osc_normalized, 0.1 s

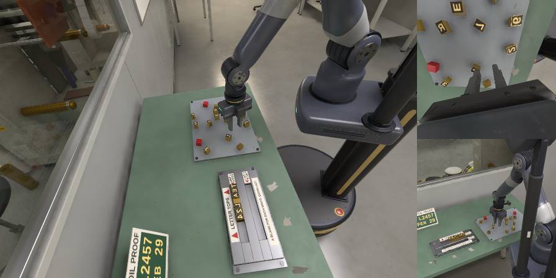R 391 215 59, -1 1 -100, -73 -69 0, 29. Base. Camera 280 733 594, 27 -60 -75, -95 -30 -10

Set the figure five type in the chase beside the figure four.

[0.045, -0.167, 0.001, 0.000, -0.002, 0.053, 0.47, 0.000, 0.000, 0.000]
